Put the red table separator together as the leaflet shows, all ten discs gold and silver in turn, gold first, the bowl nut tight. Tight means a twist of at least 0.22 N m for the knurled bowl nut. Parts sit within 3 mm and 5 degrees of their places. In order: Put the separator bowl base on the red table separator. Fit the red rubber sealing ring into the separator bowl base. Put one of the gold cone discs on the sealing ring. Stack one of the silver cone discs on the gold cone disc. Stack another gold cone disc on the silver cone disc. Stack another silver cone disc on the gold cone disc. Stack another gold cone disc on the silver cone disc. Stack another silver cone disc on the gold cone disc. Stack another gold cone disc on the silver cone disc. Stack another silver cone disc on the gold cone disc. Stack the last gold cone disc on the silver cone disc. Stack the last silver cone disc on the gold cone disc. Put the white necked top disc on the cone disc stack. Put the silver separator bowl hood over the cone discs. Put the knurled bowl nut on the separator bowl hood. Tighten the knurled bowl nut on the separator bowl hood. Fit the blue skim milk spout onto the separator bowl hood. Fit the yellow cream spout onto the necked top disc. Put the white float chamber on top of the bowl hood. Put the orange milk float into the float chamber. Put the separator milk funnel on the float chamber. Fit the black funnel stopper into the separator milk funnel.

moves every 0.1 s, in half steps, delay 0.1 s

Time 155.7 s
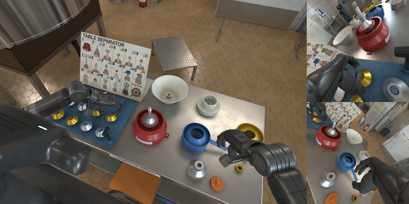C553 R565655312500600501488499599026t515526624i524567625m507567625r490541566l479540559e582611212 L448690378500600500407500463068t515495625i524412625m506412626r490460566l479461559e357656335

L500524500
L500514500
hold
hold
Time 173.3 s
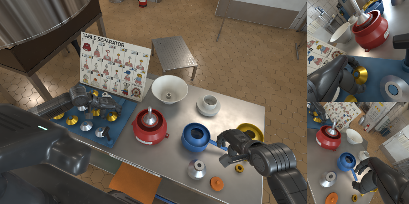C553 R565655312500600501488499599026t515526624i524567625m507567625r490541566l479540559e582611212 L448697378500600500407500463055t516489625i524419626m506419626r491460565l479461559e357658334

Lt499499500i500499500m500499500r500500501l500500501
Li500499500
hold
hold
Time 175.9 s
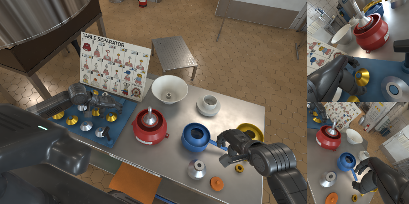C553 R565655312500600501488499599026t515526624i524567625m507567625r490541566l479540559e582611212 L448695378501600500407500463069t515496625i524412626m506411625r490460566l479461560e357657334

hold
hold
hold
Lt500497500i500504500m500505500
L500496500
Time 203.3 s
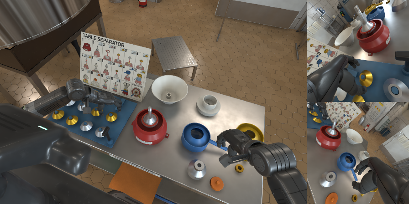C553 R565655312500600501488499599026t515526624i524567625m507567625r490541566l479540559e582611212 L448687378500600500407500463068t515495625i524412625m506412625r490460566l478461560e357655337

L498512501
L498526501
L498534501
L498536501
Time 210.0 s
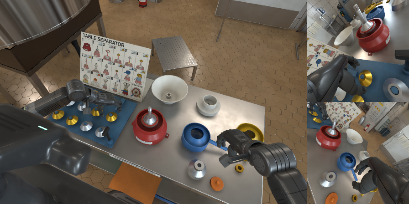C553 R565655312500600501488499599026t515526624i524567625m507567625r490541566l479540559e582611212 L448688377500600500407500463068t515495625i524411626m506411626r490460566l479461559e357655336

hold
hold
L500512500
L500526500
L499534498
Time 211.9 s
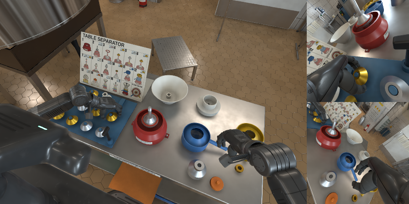C553 R565655312500600501488499599026t515526624i524567625m507567625r490541566l479540559e582611212 L448697378500600500407500463059t515491625i524417626m506417626r490460566l479461559e357658334

Lt500498500i500502500m500502500r500500498l500500499
Lt500499500i500501500m500501500r500500499l500500501
Lt500498500i500501500m500502500l500500499
Li500499500m500499500r500500501l500500501
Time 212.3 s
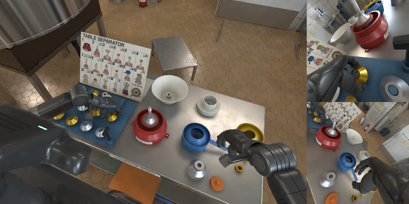C553 R565655312500600501488499599026t515526624i524567625m507567625r490541566l479540559e582611212 L448697378500600500407500463055t515489625i524419626m506419626r490460565l479461559e357658334

hold
hold
Lt500501500i500498500m500498500
Lt500507500i500493500m500493500
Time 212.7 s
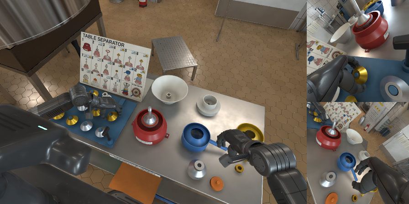C553 R565655312500600501488499599026t515526624i524567625m507567625r490541566l479540559e582611212 L448697378500600500407500463055t515489625i524419626m506418626r490460566l479461560e357658334

hold
hold
hold
hold
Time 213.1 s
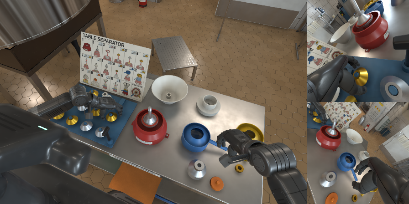C553 R565655312500600501488499599026t515526624i524567625m507567625r490541566l479540559e582611212 L448697378500600500407500463069t515495625i524412626m506412626r490460566l479461560e357658334

hold
L498478501
L498458501
L498450501
L499458498
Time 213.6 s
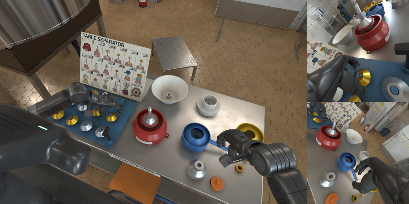C553 R565655312500600501488499599026t515526624i524567625m507567625r490541566l479540559e582611212 L448692378500600500407500463069t515496625i524412626m506412626r490460566l479461560e357656335

L500474500
hold
L498498501
hold
L498502501
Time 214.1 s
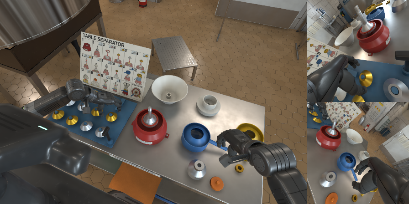C553 R565655312500600501488499599026t515526624i524567625m507567625r490541566l479540559e582611212 L448687378500600500407500463069t515496625i524412626m506412626r490460566l479461560e357655336

L500520500
L500538500
L498546501
L498542501
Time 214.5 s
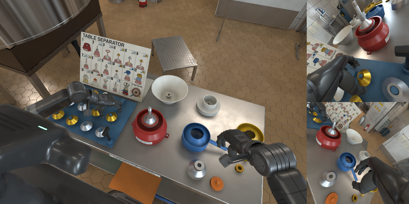C553 R565655312500600501488499599026t515526624i524567625m507567625r490541566l479540559e582611212 L448693378500600500407500463069t515496625i524412626m506412626r490460566l479461560e357656335

L499524498
hold
hold
L498498501
hold
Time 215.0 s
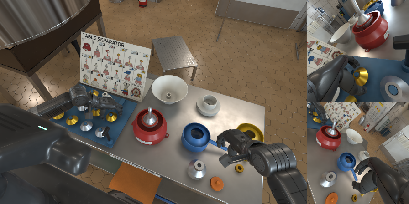C553 R565655312500600501488499599026t515526624i524567625m507567625r490541566l479540559e582611212 L448697378500600500407500463069t515496625i524412626m506412626r490460566l479461560e357658334

hold
Lt500497500i500504500m500505500
L500500500
Lt500496500i500504500m500505500
Lt499497500i500504500m500503500
Lt499497500
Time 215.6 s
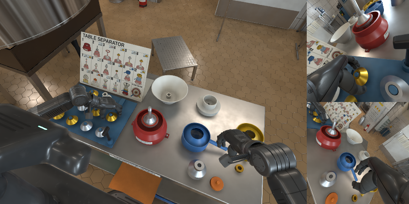C553 R565655312500600501488499599026t515526624i524567625m507567625r490541566l479540559e582611212 L448697378500600500407500463062t516493625i524416626m506416626r490460566l479461560e357658334

Lt500497500
Lt500497500
Lt500498500i500502500m500502500r500500499l500500499
Lr500499498l500500498
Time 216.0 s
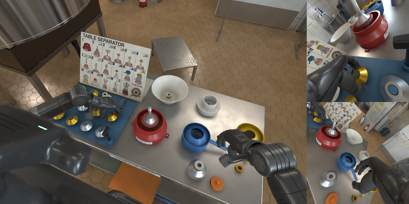C553 R565655312500600501488499599026t515526624i524567625m507567625r490541566l479540559e582611212 L448697378500600500407500463056t515490625i524418626m506418626r490460566l479461560e357658334

Lt500499500r500500497
Lt500498500r500500498l501500498
Lr500500498
hold
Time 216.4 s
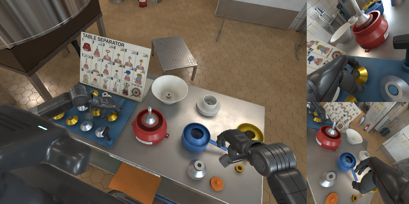C553 R565655312500600501488499599026t515526624i524567625m507567625r490541566l479540559e582611212 L448697378500600500407500463054t515489625i524420626m506420626r490460564l479461558e357658334

hold
Lt500500499i500499500m500499500r500500501
Lt500503500i500496500m500496500r500500502l500500501
Lt500507500i500493500m501493500l500500502
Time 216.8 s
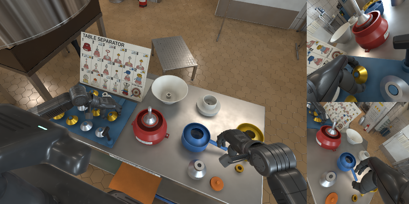C553 R565655312500600501488499599026t515526624i524567625m507567625r490541566l479540559e582611212 L448697378500600500407500463053t515487625i524420626m506420626r490460563l479461557e357658334

Lt500507500i500493500m500493500r500500502
Lr500500502
Ll500500501
Li500499500
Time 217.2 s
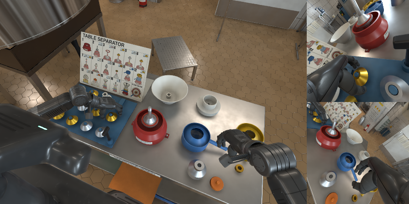C553 R565655312500600501488499599026t515526624i524567625m507567625r490541566l479540559e582611212 L448697378500600500407500463066t515494624i524413626m506413626r490460565l479461559e357658334

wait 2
L498478501
L498456501
L498448501
L499458498
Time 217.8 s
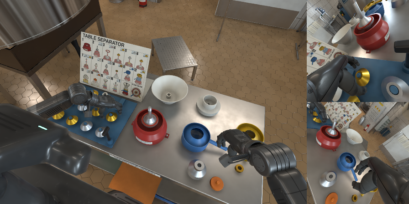C553 R565655312500600501488499599026t515526624i524567625m507567625r490541566l479540559e582611212 L448693378501600500407500463068t515495624i524411626m506412626r490460566l479461560e357656335

L500474500
hold
hold
hold
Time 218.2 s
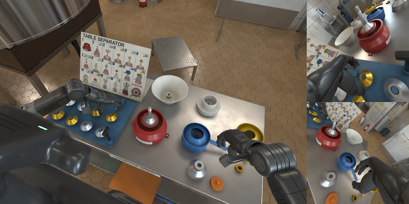C553 R565655312500600501488499599026t515526624i524567625m507567625r490541566l479540559e582611212 L448687378500600500407500463068t515495624i524411626m506412626r490460566l479461560e357655336

L498512501
L498524501501500502500
L500534500
L500536500
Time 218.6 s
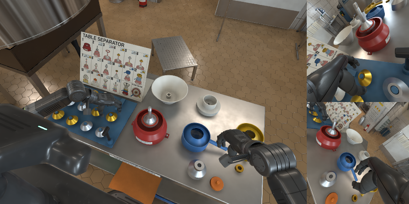C553 R565655312500600501488499599026t515526624i524567625m507567625r490541566l479540559e582611212 L448690378500600500407500463068t515495624i524411626m506412626r490460566l479461560e357655336

L499534498
L498524501
L498514501
hold
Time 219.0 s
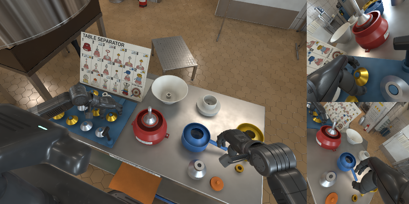C553 R565655312500600501488499599026t515526624i524567625m507567625r490541566l479540559e582611212 L448697378499600500407499463068t515495624i524411626m506412626r490460566l479461560e357658334

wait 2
Lt500494500i500504500m500505500
L500498500
Lt500495500i500504500m500505500
Lt500497500i500504500m500503500
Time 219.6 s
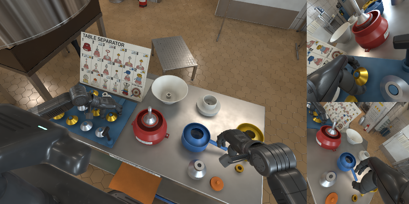C553 R565655312500600501488499599026t515526624i524567625m507567625r490541566l479540559e582611212 L448697378499600500407500463061t515491624i524414626m506415626r490460566l479461560e357658334

L499498498t500497500i500501500r500500499l500500499
Lt500499500i500501500r499500500l501500500
Lt500498500i500501500m500502499
Lt500498500i500502500r500500498l500500499
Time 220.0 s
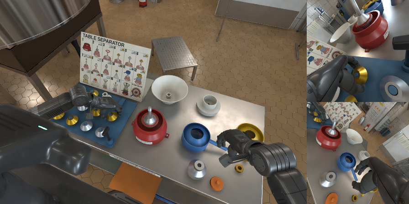C553 R565655312500600501488499599026t515526624i524567625m507567625r490541566l479540559e582611212 L448697377500600500407500463055t515488624i524417626m506418626r490460566l479461559e357658334

Lt500499500m501500500r501500500l500500501
Lt500501500l500500501
Lt500501500r500500501l500500501
hold
